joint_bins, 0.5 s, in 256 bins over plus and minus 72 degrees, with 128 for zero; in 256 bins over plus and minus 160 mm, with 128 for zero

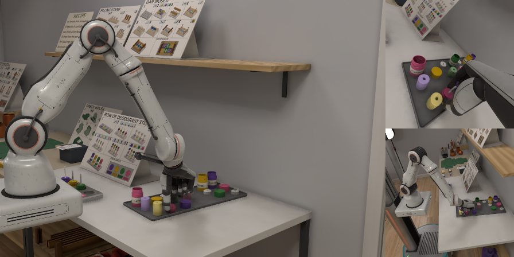R joints 22 30 123 66 44 -139, 544 -33 32, -3 10 -99, 77 64 4, 18, tips 21 39 176, 22 96 178, 9 62 102, -14 57 91, -30 56 82. Torso joints 517. Base. Camera -337 -1416 626, 57 80 -19, 82 -58 1

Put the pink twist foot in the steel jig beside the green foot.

127 113 130 111 133 145 5 128 129 128 128 127 128 128 128 122 128 129 123 127 129 124 128 128 128 128
